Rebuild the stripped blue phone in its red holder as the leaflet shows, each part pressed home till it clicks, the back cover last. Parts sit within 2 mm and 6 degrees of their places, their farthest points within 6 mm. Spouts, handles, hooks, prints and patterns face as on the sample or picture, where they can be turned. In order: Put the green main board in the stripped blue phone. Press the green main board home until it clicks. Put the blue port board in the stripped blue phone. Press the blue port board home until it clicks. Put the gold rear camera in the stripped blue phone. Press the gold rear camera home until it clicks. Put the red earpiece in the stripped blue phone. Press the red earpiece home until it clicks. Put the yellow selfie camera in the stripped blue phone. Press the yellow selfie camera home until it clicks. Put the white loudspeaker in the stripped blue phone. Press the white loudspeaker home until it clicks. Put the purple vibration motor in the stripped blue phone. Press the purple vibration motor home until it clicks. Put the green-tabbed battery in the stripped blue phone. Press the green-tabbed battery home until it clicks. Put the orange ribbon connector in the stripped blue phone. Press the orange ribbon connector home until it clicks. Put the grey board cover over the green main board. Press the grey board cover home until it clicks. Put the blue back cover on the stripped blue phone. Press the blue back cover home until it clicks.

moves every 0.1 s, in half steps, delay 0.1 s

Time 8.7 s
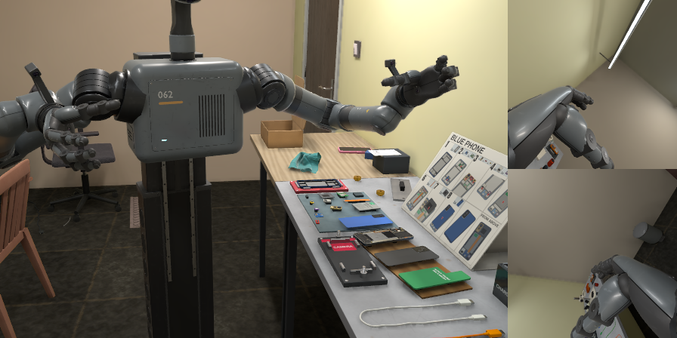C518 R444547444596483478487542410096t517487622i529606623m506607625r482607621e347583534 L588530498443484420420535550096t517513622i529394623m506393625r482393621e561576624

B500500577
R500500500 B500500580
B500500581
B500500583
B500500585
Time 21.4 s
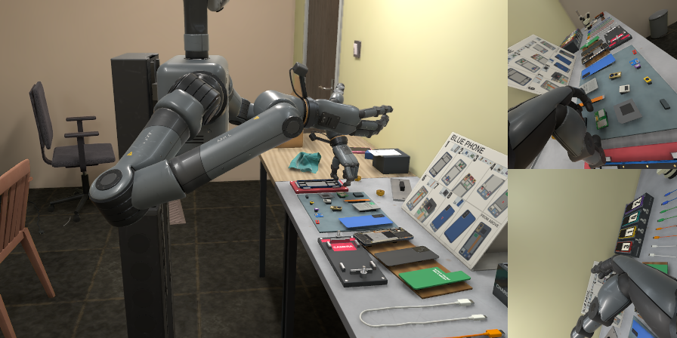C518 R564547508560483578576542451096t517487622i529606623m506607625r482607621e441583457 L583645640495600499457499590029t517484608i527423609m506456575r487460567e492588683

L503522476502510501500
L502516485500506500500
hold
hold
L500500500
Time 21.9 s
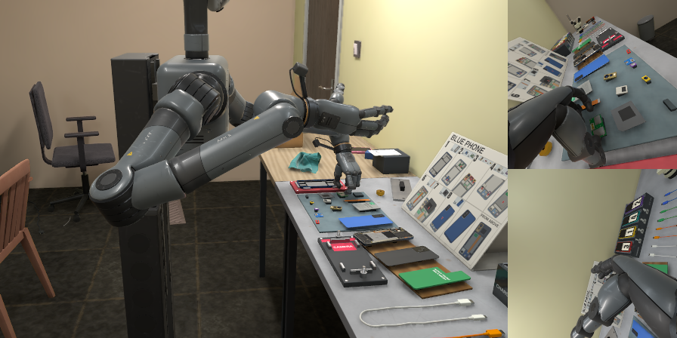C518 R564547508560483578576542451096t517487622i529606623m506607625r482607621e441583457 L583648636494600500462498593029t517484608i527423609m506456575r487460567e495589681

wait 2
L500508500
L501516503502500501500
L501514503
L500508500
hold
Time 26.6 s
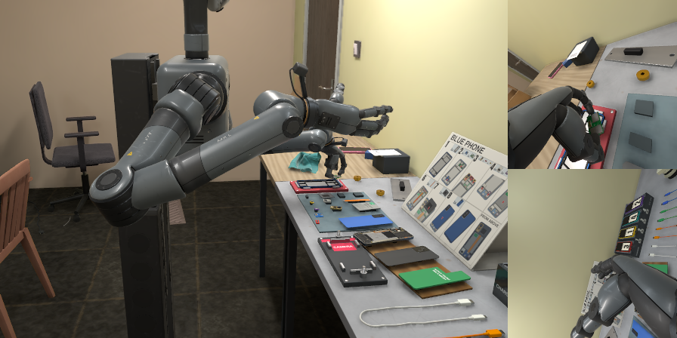C518 R564547508560483578576542451096t517487622i529606623m506607625r482607621e441583457 L578641655498600494453494412021t517480608i526429609m506456565r487458558e482611660

L494510518501440503500e535512465
L494514518501440503500e535510465
L494516515499440502500e534508462
L495518513499446502500
L497516512501454503500e527508451
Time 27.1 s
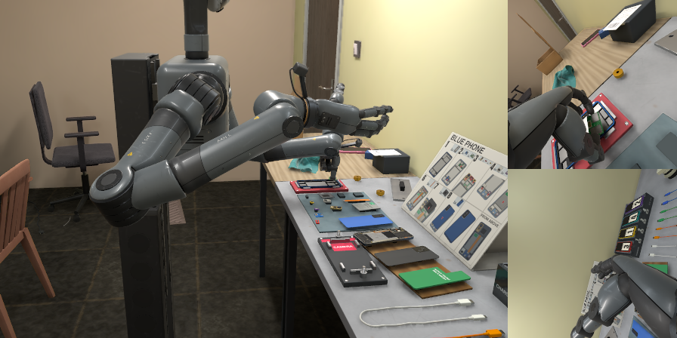C518 R564547508560483578576542451096t517487622i529606623m506607625r482607621e441583457 L576645660500600493507493400021t517480608i526429609m506456565r487458558e490614650

L497516510501468503500e520510451
L497516505500480500500e510508468
Le504504486
hold
hold
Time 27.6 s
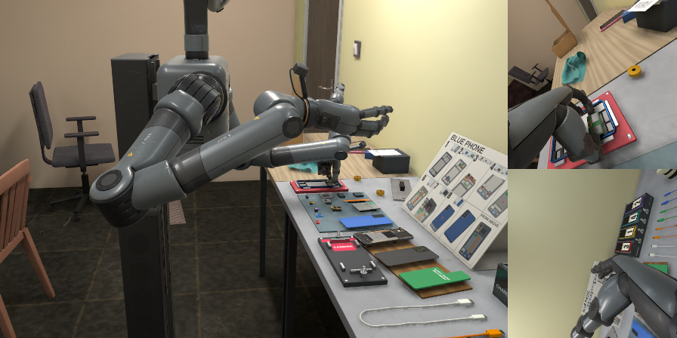C518 R564547508560483578576542451096t517487622i529606623m506607625r482607621e441583457 L576647661501600493524493403021t517480608i526429609m506456565r487458558e493616642

hold
hold
L500506500500496496500
L500512500501494491500
L499512502500494493500
L500508500499498497500
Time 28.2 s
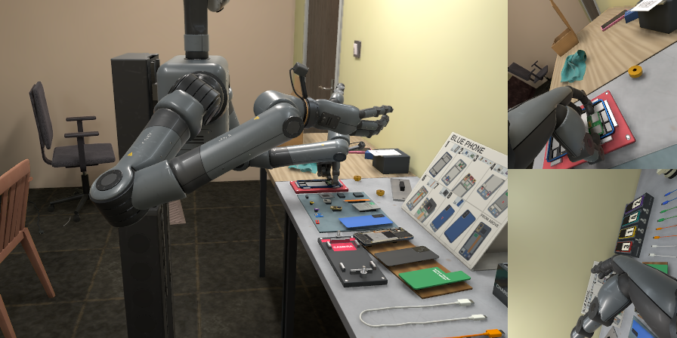C518 R564547508560483578576542451096t517487622i529606623m506607625r482607621e441583457 L576649661506600493527492404021t517480608i526429609m506456565r487458558e492616642

hold
hold
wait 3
Lt501498499i500503499
Lt500500499i500501500
Lt500501500i500499500
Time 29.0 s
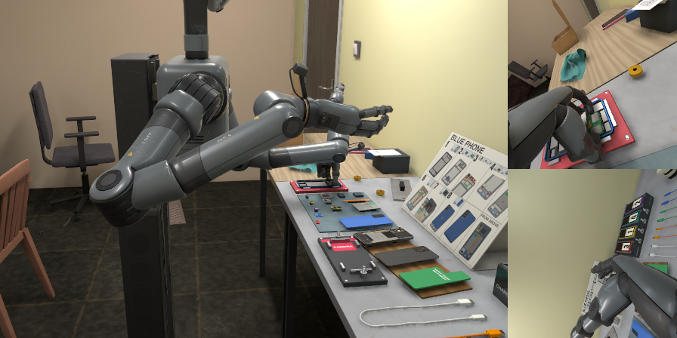C518 R564547508560483578576542451096t517487622i529606623m506607625r482607621e441583457 L576649661506600493527492404022t517480608i526429609m506456565r487458558e492616642

Lt500502500i500498500
Lt500503500i500497500
Lt500504500i500496500
Li501493500m500500504r500501503
Lm500500506r500501505
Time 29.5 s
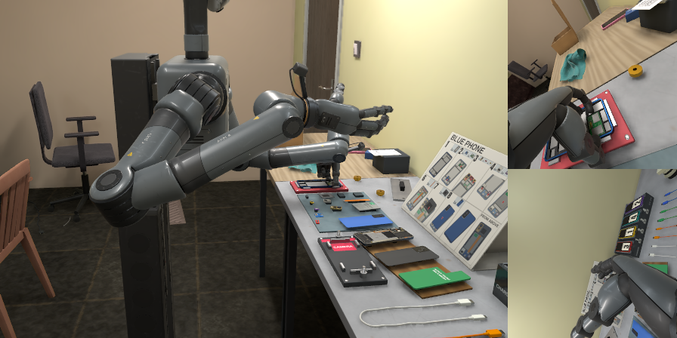C518 R564547508560483578576542451096t517487622i529606623m506607625r482607621e441583457 L576650661506600493527492404028t517485608i527425609m506456566r487458559e492616642

Lm500500506r500501506
Li500499500m500500505r500501505
Lm500500504
Li500501500r500500502
L499498502r500500501
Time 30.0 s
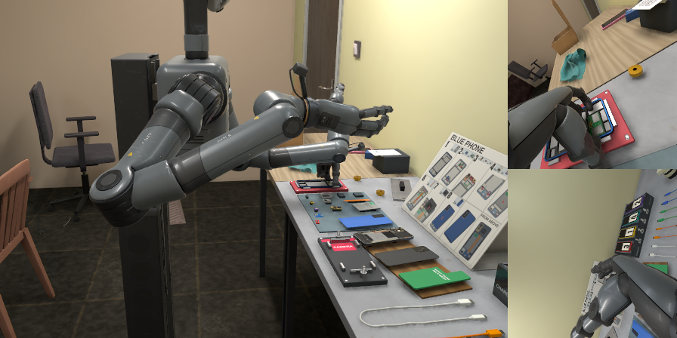C518 R564547508560483578576542451096t517487622i529606623m506607625r482607621e441583457 L576650661506600493527492404030t517485608i527422609m506456574r487460566e492616642

hold
L500494500t500506507i500495507
L500488500t500510513i501489515
L499482497t500515514i501485514
L500484493i501486508
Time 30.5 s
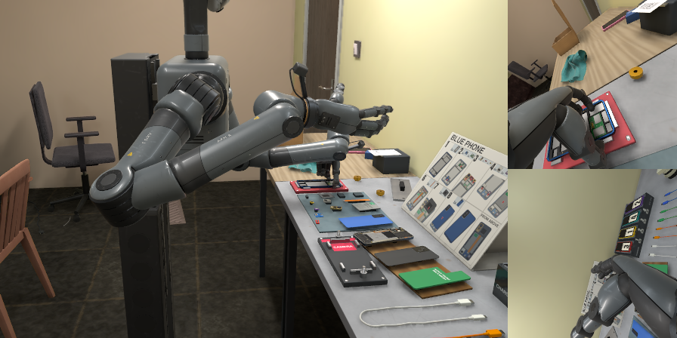C518 R564547508560483578576542451096t517487622i529606623m506607625r482607621e441583457 L576646661506600494527492404044t517495621i527415623m506456575r487460566e492616642

L503488488497500501500i501487503e508502475
L505484480495500501500t500502500i501490500e514506445
L505482473493500503500t500502500i501492499e517504433
L504482465495500501500i500499499e518500434
L504486465495500501500t500501500i500503500e515498444
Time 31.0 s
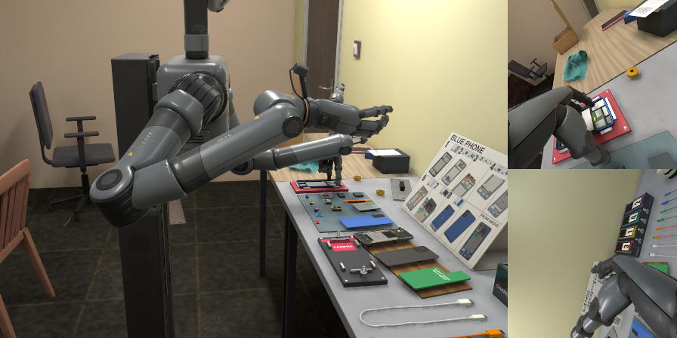C518 R564547508560483578576542451096t517487622i529606623m506607625r482607621e441583457 L577642655505599489527488404058t517503624i528401625m506456575r487460566e496617629

L505494468495500501500e512496456
L505500475495500501500e509496470
L504500481i500501500e504498481
L502500489e502498489
hold
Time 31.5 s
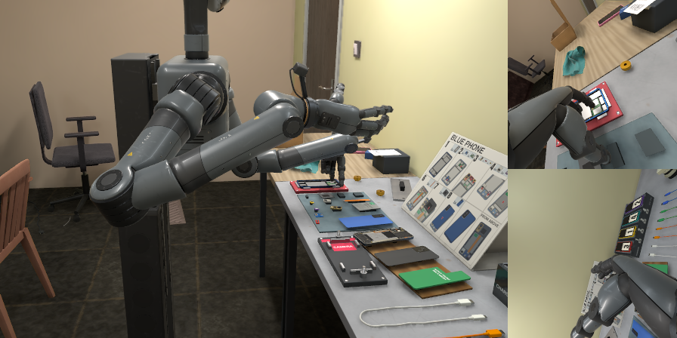C518 R564547508560483578576542451096t517487622i529606623m506607625r482607621e441583457 L578641648504599486527485405056t517503624i528405625m506456575r487460566e498616621

hold
L500500500498500499500
hold
hold
L501504503
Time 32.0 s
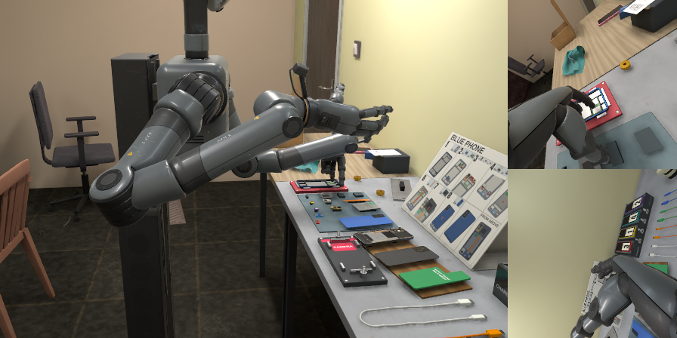C518 R564547508560483578576542451096t517487622i529606623m506607625r482607621e441583457 L578641648504599485527484405056t517503624i528405625m506456575r487460566e498616621

L502508504e498502515
L501510503e495504520
L500512500e495502516
L500516500
L500520500
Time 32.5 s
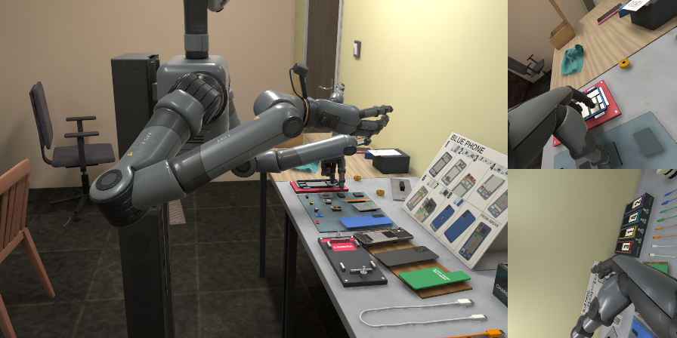C518 R564547508560483578576542451096t517487622i529606623m506607625r482607621e441583457 L578644649504599485527485405055t517503624i528405625m506456575r487460566e497617624

L500524500
L500530500
L499532502
L501532503
L501532503
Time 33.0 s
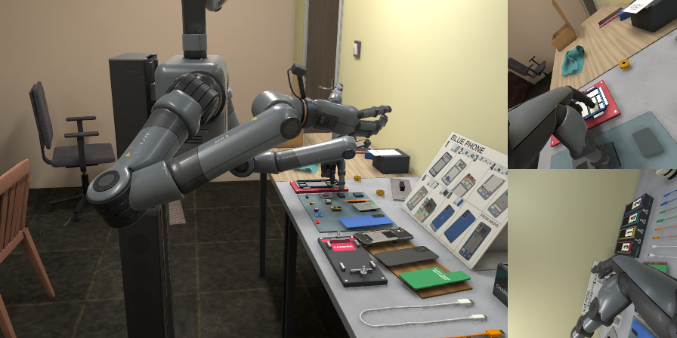C518 R563547507560483578576542451096t517487622i529606623m506607625r482607621e441583457 L578645649506599489527488404056t517503624i528405625m506456575r487460566e496617624

L501530503
L501518503
L501504503
L501492503
L500480500e506498490
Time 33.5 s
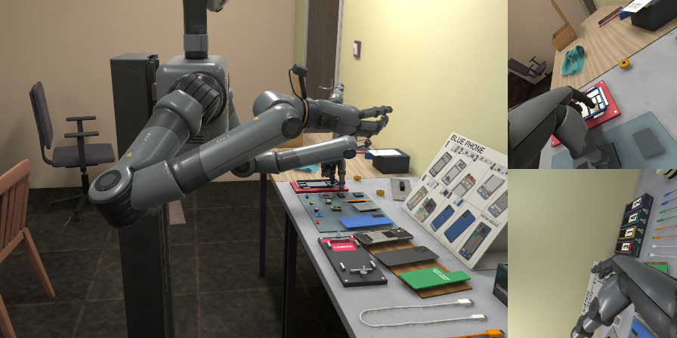C518 R564547508560483578576542451096t517487622i529606623m506607625r482607621e441583457 L578644649504599487527486405055t517503624i528405625m506456575r487460566e497617624

L498470499e510494476
L499468497e511494467
L499482497e506496478
L500496500
hold
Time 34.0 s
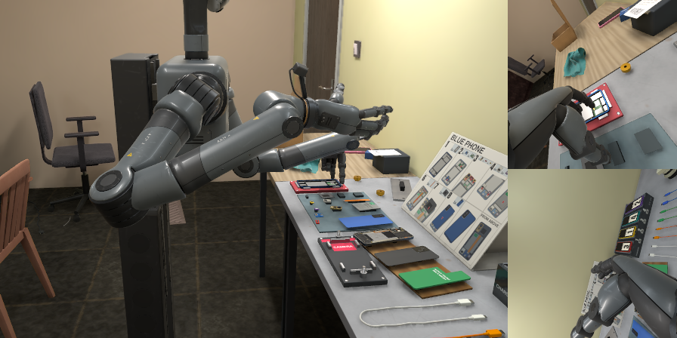C518 R564547508560483578576542451096t517487622i529606623m506607625r482607621e441583457 L578639648504599485527484405056t517503624i528405625m506456575r487460566e499616619

hold
hold
hold
hold
hold
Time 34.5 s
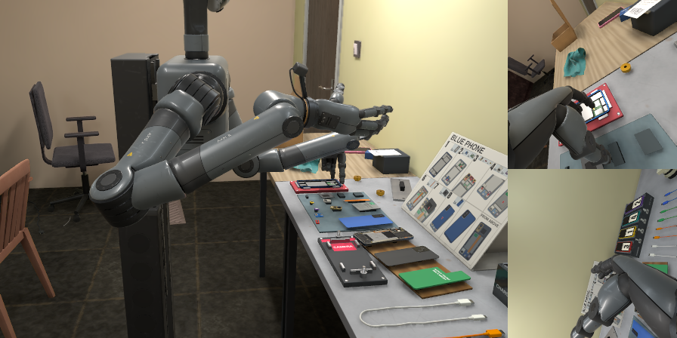C518 R564547508560483578576542451096t517487622i529606623m506607625r482607621e441583457 L578639649504599485527484405056t517503624i528405625m506456575r487460566e499616619

L498500496500506500500t500497500i500502500
L496500488500512500500t500493498i499507497
L489500475502520501500t500489492i499511491e476510513
L485498463503530499500t500488486i499512486e465514528
L480500455503538499500t500489486i499511487e458514528
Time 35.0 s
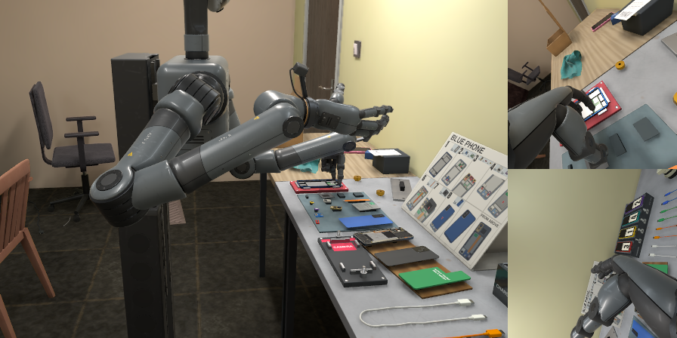C518 R564547508560483578576542451096t517487622i529606623m506607625r482607621e441583457 L576639643502599486512486402037t517490616i527418617m506456575r487460566e494618622

L479502450503542499500t500490491i499510492e455512520
L478502447504544500500t500489496i499510497
L477502444504544500500t501497499i500502499
L479502446502544501500t501491498i499508497m500500498r500500498
L479504446503544499500t500499500i500502500m500500501r500500501
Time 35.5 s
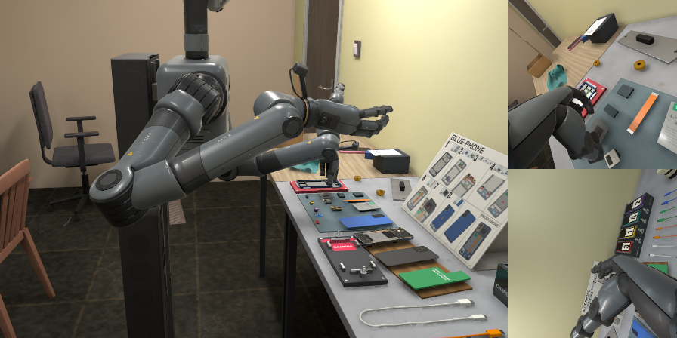C518 R564547508560483578576542451096t517487622i529606623m506607625r482607621e441583457 L570639629497599490471489405019t517478607i526429608m506456574r487460566e482620626

L478506447503544499500t500499500i500502501m500500501r500500501
L478506447503544499500i500500501m500500501r500500501
L478508447503544499500t500493498i499509497m500500498r500500498e464502525
L478512447502544497500t500499500i500500501m500500499r500500499e471498541
L476516446502544497500i500498501m500500501r500500501e473498542
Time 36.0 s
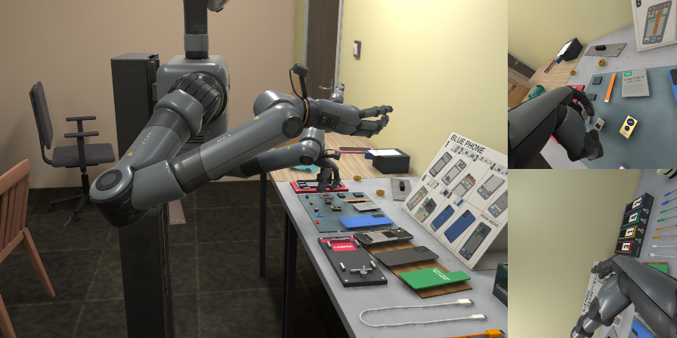C518 R564547508560483578576542451096t517487622i529606623m506607625r482607621e441583457 L564641614495600495435493425010t517473606i525437607m506456574r487460566e472621632

L476518446501544498500m500500501r500500501e473496533
L479518446501544498500i500498500e475494530
L478520447502544497500e478494529
L479520453502540497500
L482520459499534497500
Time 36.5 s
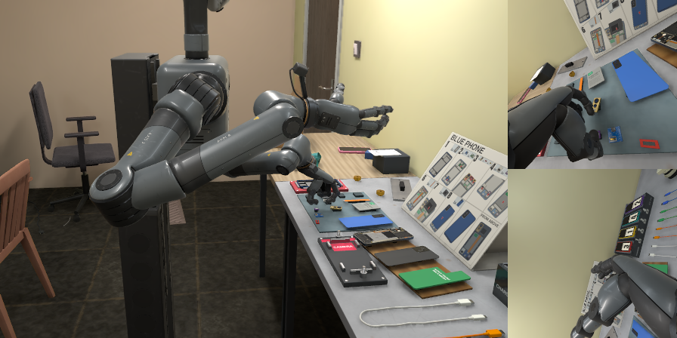C518 R564547508560483578576542451096t517487622i529606623m506607625r482607621e441583457 L558647600496600500410496457015t517476607i526432609m506456575r487460567e466620640

L487518471498524499500
L491516483500514500500
L498510492500506500500
hold
hold
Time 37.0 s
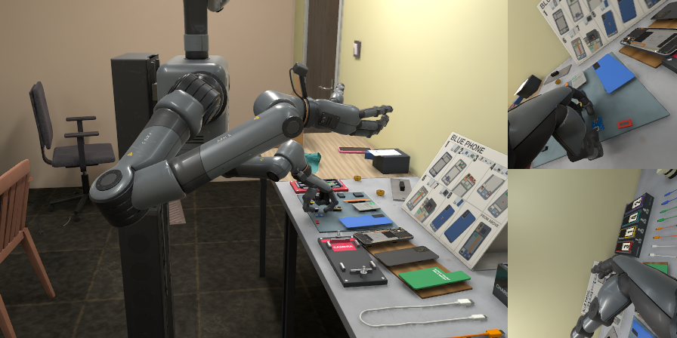C518 R564547508560483578576542451096t517487622i529606623m506607625r482607621e441583457 L556650596497600500405497469015t517476607i526432609m506456575r487460567e465619643

hold
hold
L500508500500500496500
L500514500500502493500
L497514501
L499510502
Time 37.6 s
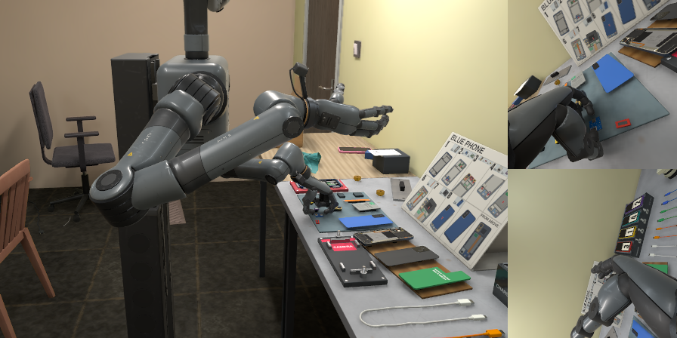C518 R564547508560483578576542451096t517487622i529606623m506607625r482607621e441583457 L556652596500600500405500470015t517476607i526432609m506456575r487460567e463619644

hold
hold
Lt500498500i500503500
Lt500496500i500505500
Lt500496500
Lt500497500i500505500
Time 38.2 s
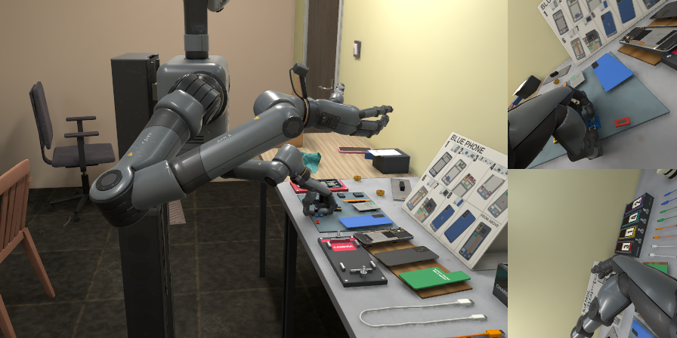C518 R564547508560483578576542451096t517487622i529606623m506607625r482607621e441583457 L556653596500600500405500470011t517473607i526435609m506456575r487460567e463619644

Lt500498500i500505500
Lt500503500i500501500
Lt500500499i500502499m500500499r500500499
Lt501497499i500502498m500500497r500500497
Li500503498
Li500504499m500500497r500500497
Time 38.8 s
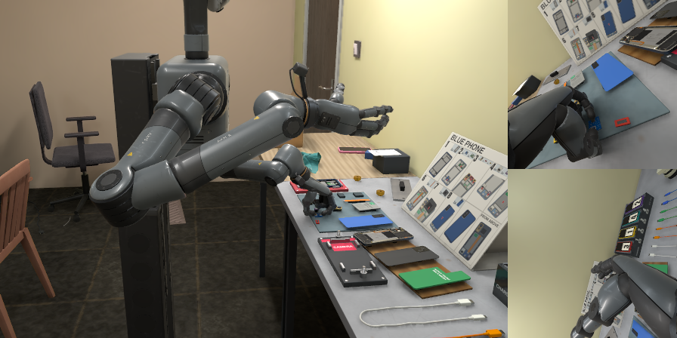C518 R564547508560483578576542451096t517487622i529606623m506607625r482607621e441583457 L556653596500600500405500470009t517473607i525438609m506456573r487460565e463619644

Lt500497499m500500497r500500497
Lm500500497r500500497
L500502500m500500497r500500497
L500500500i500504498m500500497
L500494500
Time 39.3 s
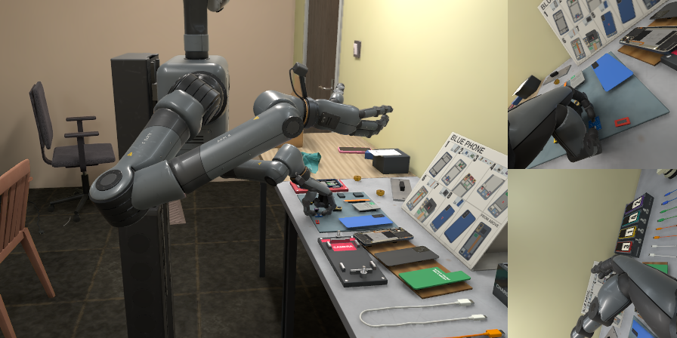C518 R564547508560483578576542451096t517487622i529606623m506607625r482607621e441583457 L556653596500600500405500470009t517472608i525438609m506456568r487460560e463619644

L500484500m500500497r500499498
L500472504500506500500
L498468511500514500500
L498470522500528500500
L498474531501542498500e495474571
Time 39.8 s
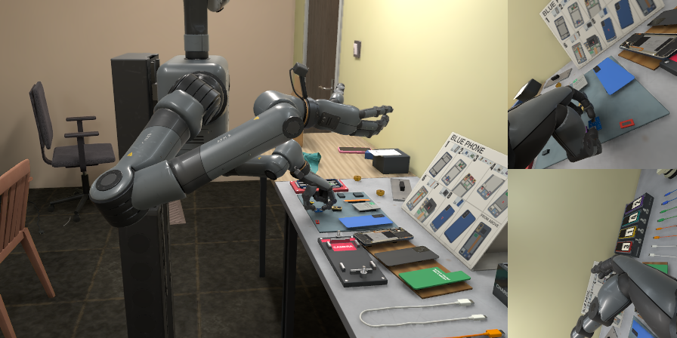C518 R564547508560483578576542451096t517487622i529606623m506607625r482607621e441583457 L556647597500600500403500477009t517472608i525438609m506456565r487459558e463617648

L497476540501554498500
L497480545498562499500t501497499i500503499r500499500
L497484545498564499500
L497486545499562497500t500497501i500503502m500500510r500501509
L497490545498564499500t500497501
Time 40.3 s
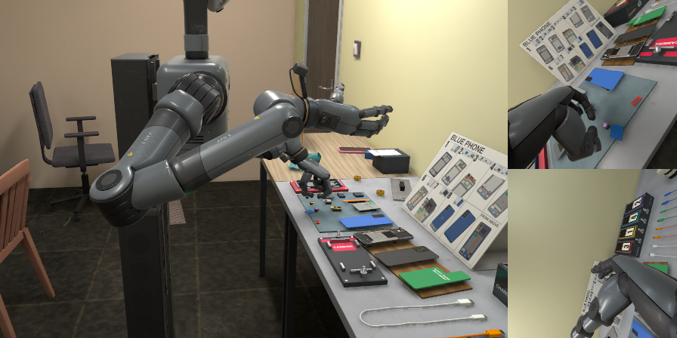C518 R564547508560483578576542451096t517487622i529606623m506607625r482607621e441583457 L555641608501600500405501531002t518468606i525443607m506456565r487458558e461603674

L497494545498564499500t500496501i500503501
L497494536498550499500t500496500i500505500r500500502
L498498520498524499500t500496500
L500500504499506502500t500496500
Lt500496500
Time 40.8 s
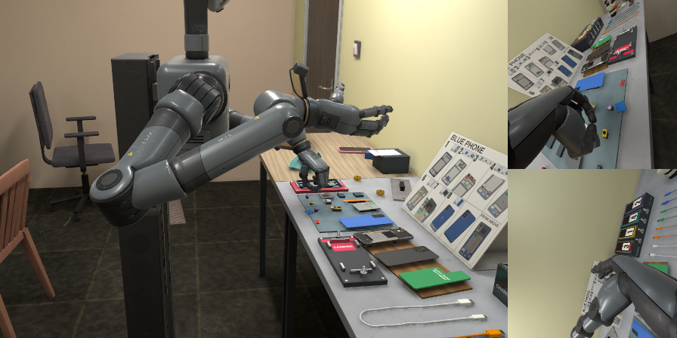C518 R564547509560483578576542451096t517487622i529606623m506607625r482607621e441583457 L554640617502600498425503566000t518463608i524449609m506456575r487460567e464587687

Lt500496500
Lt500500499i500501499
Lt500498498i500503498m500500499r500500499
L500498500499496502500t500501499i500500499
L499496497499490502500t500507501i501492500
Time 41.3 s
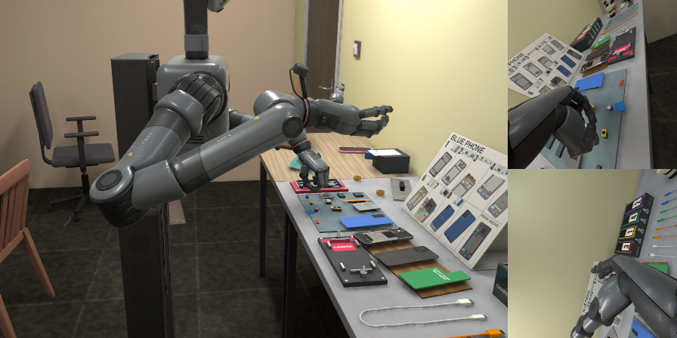C518 R564547508560483578576542451096t517487622i529606623m506607625r482607621e441583457 L554640616501600498425502566000t517461607i524449609m506456574r487460566e465587687

L497498493497478505500t500513502i502484501m500500501r500500501
L496500491497466510500t500513501i502484501
L496500488493456512500i501490500
L495502485490450513500t500504499
L493504484488446512500
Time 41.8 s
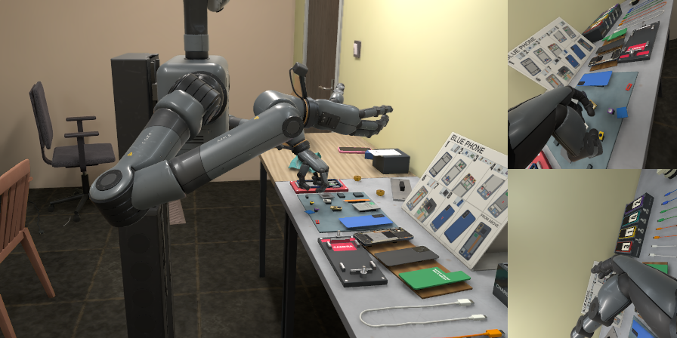C518 R564547508560483578576542451096t517487622i529606623m506607625r482607621e441583457 L553640614494600493409498541015t517475608i526432609m506456575r487460567e460597679

L493504484488444512500
L495504485487444511500
L492506486486444508500
L492508486484446507500
L492510486485446505500
